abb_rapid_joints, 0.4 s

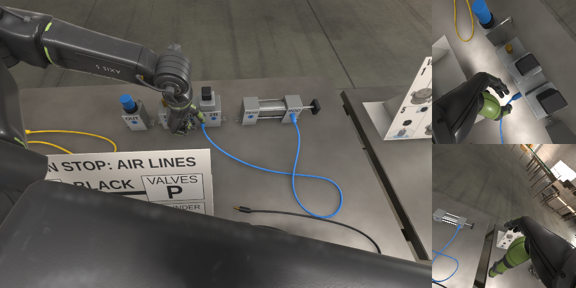R joints 153 69 -99 106 -77 101 -142, 364 -331 485, 0 0 -100, 100 0 0, 96, tips 15 -12 123, 21 106 124, 4 106 125, -13 107 122, -28 104 102. L joints 97 44 -112 124 -100 75 11, 391 137 90, 26 -52 -81, 21 -79 58, 21, tips 15 -29 124, 24 -65 125, 6 -65 125, -10 -41 66, -22 -39 60. Torso joints 465. Base. Head 12 62. Camera 85 12 565, 46 10 -88, 21 -98 0
T_ROB_R: MoveAbsJ [152.5,68.7,-99.5,106.5,-77.0,101.0,-141.6], vmax, fine, tool0;
T_ROB_R: g_MoveTo 96.0;
T_ROB_R: Set_thumb [14.9,-12.0,123.1];
T_ROB_R: Set_index [21.1,105.6,124.2];
T_ROB_R: Set_middle [3.9,106.3,125.3];
T_ROB_R: Set_ring [-12.6,106.7,121.6];
T_ROB_R: Set_little [-28.2,104.4,102.2];
T_ROB_L: MoveAbsJ [97.3,43.7,-112.3,124.2,-100.4,75.3,10.6], vmax, fine, tool0;
T_ROB_L: g_MoveTo 21.0;
T_ROB_L: Set_thumb [15.1,-28.9,124.3];
T_ROB_L: Set_index [24.1,-64.7,125.2];
T_ROB_L: Set_middle [6.1,-65.0,125.3];
T_ROB_L: Set_ring [-10.2,-40.7,65.7];
T_ROB_L: Set_little [-21.6,-38.9,60.0];
Set_torso [465.0];
Set_base [0.0,0.0,0.0];
Set_head [12.0,62.0];

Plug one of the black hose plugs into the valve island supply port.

T_ROB_R: MoveAbsJ [152.5,68.6,-99.5,106.4,-77.0,101.0,-141.6], vmax, fine, tool0;
T_ROB_L: MoveAbsJ [101.9,45.2,-108.6,126.4,-94.1,79.3,9.6], vmax, fine, tool0;
T_ROB_L: g_MoveTo 20.9;
T_ROB_L: Set_thumb [15.6,-28.2,124.9];
T_ROB_L: Set_index [24.1,-64.6,125.2];
T_ROB_L: Set_middle [6.1,-65.1,125.3];
T_ROB_L: Set_ring [-10.2,-40.8,65.4];
T_ROB_L: Set_little [-21.4,-39.0,60.0];
Set_base [0.1,0.1,0.0];
